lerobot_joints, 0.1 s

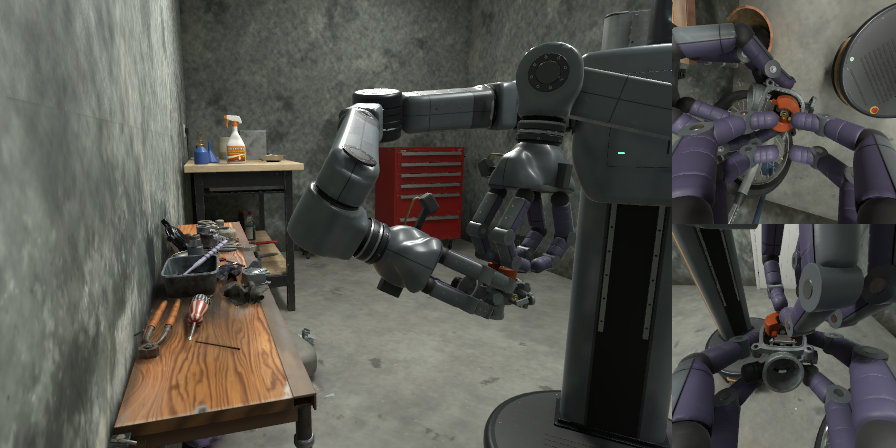R joints 85 58 -99 81 151 -97 -24, 527 -233 121, -55 71 -44, 77 64 8, 53, tips 22 -36 176, 22 35 175, -22 11 174, -22 -16 174. L joints 71 6 -76 102 68 -100 57, 520 -196 157, 9 -9 -99, -83 55 -12, 13, tips 22 16 156, 22 -16 156, -22 -15 155, -22 15 155. Torso joints 489. Camera 1171 -130 337, -86 -47 -18, -48 88 0
{"right_j1.pos": 84.9, "right_j2.pos": 58.3, "right_j3.pos": -99.0, "right_j4.pos": 80.9, "right_j5.pos": 150.6, "right_j6.pos": -96.9, "right_j7.pos": -23.7, "right_grip.pos": 35, "right_thumb_x.pos": 22.0, "right_thumb_y.pos": -36.5, "right_thumb_z.pos": 175.6, "right_index_x.pos": 22.1, "right_index_y.pos": 35.5, "right_index_z.pos": 174.8, "right_middle_x.pos": -22.1, "right_middle_y.pos": 11.1, "right_middle_z.pos": 174.1, "right_ring_x.pos": -22.1, "right_ring_y.pos": -16.5, "right_ring_z.pos": 173.5, "left_j1.pos": 71.0, "left_j2.pos": 5.8, "left_j3.pos": -75.6, "left_j4.pos": 101.7, "left_j5.pos": 68.1, "left_j6.pos": -100.4, "left_j7.pos": 56.6, "left_grip.pos": 8, "left_thumb_x.pos": 21.7, "left_thumb_y.pos": 16.2, "left_thumb_z.pos": 156.2, "left_index_x.pos": 22.1, "left_index_y.pos": -15.7, "left_index_z.pos": 156.2, "left_middle_x.pos": -22.1, "left_middle_y.pos": -14.9, "left_middle_z.pos": 155.4, "left_ring_x.pos": -22.1, "left_ring_y.pos": 15.1, "left_ring_z.pos": 155.5, "t1.pos": 488.5}

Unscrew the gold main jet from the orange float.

{"right_j1.pos": 84.9, "right_j2.pos": 58.3, "right_j3.pos": -99.1, "right_j4.pos": 80.9, "right_j5.pos": 150.7, "right_j6.pos": -96.9, "right_j7.pos": -23.8, "right_grip.pos": 25, "right_thumb_x.pos": 21.4, "right_thumb_y.pos": -11.5, "right_thumb_z.pos": 167.6, "right_index_x.pos": 24.1, "right_index_y.pos": 3.6, "right_index_z.pos": 162.9, "right_middle_x.pos": -20.1, "right_middle_y.pos": -2.0, "right_middle_z.pos": 169.0, "right_ring_x.pos": -21.1, "right_ring_y.pos": -9.4, "right_ring_z.pos": 171.5, "left_j1.pos": 73.9, "left_j2.pos": 5.5, "left_j3.pos": -77.6, "left_j4.pos": 99.8, "left_j5.pos": 70.9, "left_j6.pos": -97.8, "left_j7.pos": 32.5, "left_grip.pos": 8, "left_thumb_x.pos": 21.7, "left_thumb_y.pos": 16.8, "left_thumb_z.pos": 156.0, "left_index_x.pos": 22.1, "left_index_y.pos": -16.3, "left_index_z.pos": 156.3, "left_middle_x.pos": -22.1, "left_middle_y.pos": -15.3, "left_middle_z.pos": 155.0, "left_ring_x.pos": -22.1, "left_ring_y.pos": 15.3, "left_ring_z.pos": 155.5, "t1.pos": 489.9}
